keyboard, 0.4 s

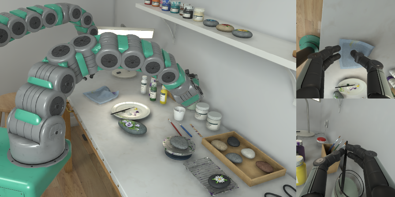R 240 548 1473, 5 5 100, 94 -33 -4, 2, tips 0 -10 145, 12 8 146, -12 11 147. L -281 596 1539, -1 100 -1, 77 1 64, 24, tips 0 21 146, 12 -20 146, -12 -20 146. Camera 697, 3 42 91, 100 -7 0

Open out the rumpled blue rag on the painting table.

R> z21 thumb 0 -9 1 index 0 10 1 middle 0 9 -1 L> x1
